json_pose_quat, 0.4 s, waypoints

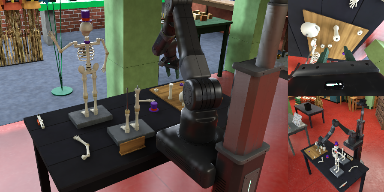R 601 -312 167, 11 -32 -94, 94 33 -1, 50. Base. Camera -631 747 814, 74 -51 -44, -56 -83 3
{"arm": {"position": [0.601, -0.312, 0.167], "rotation": [0.139, 0.568, 0.805, -0.103], "gripper": 0.050}, "base": [0.000, 0.000, 0.000]}

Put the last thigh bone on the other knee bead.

{"arm": {"position": [0.601, -0.314, 0.167], "rotation": [0.138, 0.568, 0.805, -0.102]}, "base": [0.000, 0.016, 0.000]}
